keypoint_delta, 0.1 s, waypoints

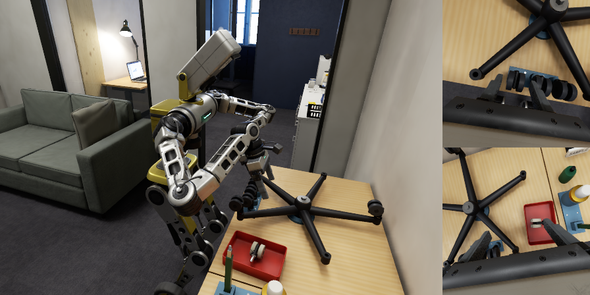R 176 506 750, 40 91 -14, -33 0 -94, 110. L 176 638 1053, 40 90 -14, -33 0 -94, 56. Base. Camera 767, 1 44 90, 100 -3 0

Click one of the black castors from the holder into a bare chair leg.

R500500499499499503502501502 L494507500500499500500499500
